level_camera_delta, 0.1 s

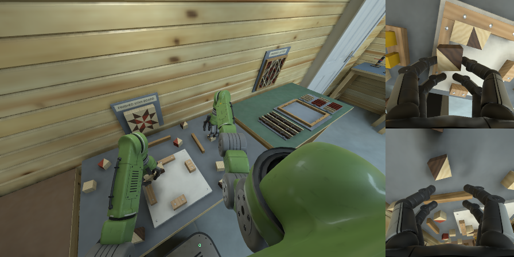R 110 620 594, -21 97 -12, 33 -5 -94, 54, tips 18 -35 147, 18 35 146, -18 35 147, -18 -35 146. L -203 600 276, 0 100 0, 72 0 70, 40, tips 18 27 147, 18 -29 146, -18 -14 143, -18 14 143. Base. Camera 716, 0 70 71, 100 0 0

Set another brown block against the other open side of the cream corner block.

R528513525505484499501t500500500i500500500m500499499r500501500 L517501508500512500486t500489497i500516496m500501500r500500500 B500500500
